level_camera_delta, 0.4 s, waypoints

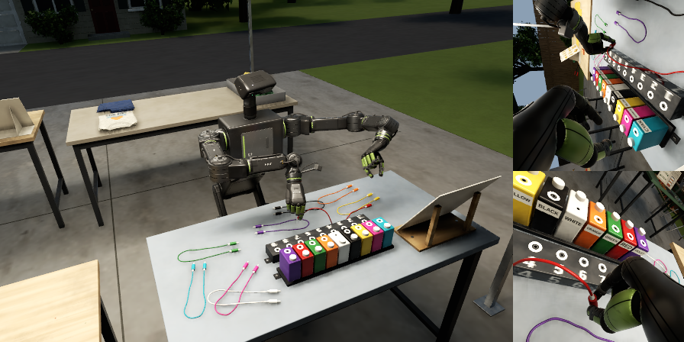R 143 846 1133, 2 100 1, 3 0 -100, 2, tips 15 35 124, 16 58 126, 6 45 63, -10 43 57, -22 42 52. L 451 701 1198, 14 70 -70, 98 0 20, 13, tips 15 -27 124, 15 -66 125, 6 -44 74, -10 -40 66, -21 -39 60. Base. Camera 935, -2 49 87, 100 4 0

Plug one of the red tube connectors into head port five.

R522490508499515469498t501507498i501493498m500500500r500501499l500500500 L500500500500500500501t500500500i501500500m500500500r500500499l500500500 B500500500
